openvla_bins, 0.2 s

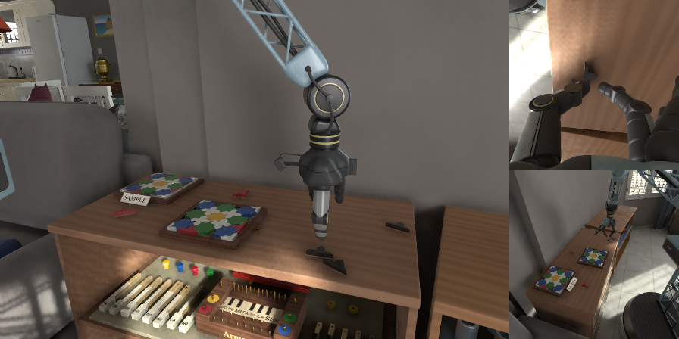R 147 121 753, 4 95 31, 27 -31 91, 12, tips 0 -19 176, 30 125 157, 0 17 178, -30 124 157. Base. Camera 422, -4 -95 -31

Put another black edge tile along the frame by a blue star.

127 138 130 128 135 130 21 128 128 128 128 128 128 128 128 128 128 128 128 128 128 128
